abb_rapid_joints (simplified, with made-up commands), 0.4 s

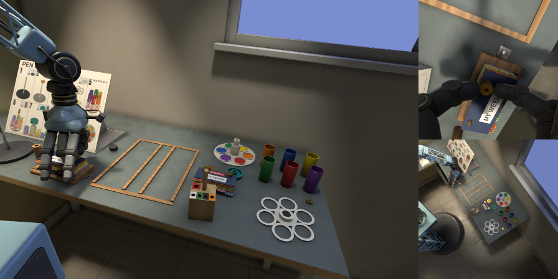R joints -51 58 -47 112 62 46 141, 624 154 853, -8 -1 -100, -99 -8 8, 19, tips 0 -24 158, 30 114 166, 0 18 160, -30 109 168. Torso joints 580. Camera 55 -239 1268, 88 -4 -48, 1 -100 9
MoveAbsJ [-50.8,58.4,-46.7,111.6,62.1,45.9,141.1], v10, fine, tool0;
g_MoveTo 18.8;
Set_thumb [0.0,-24.1,157.9];
Set_index [30.3,113.6,166.2];
Set_middle [0.0,18.0,159.7];
Set_ring [-30.3,109.0,168.4];
Set_torso [580.4];

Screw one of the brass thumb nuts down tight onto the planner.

MoveAbsJ [-48.2,54.8,-40.6,112.0,52.5,38.3,104.7], v80, fine, tool0;
g_MoveTo 24.7;
Set_thumb [0.0,-26.7,157.9];
Set_index [30.3,115.1,165.2];
Set_middle [0.0,20.8,159.7];
Set_ring [-30.3,111.0,167.3];
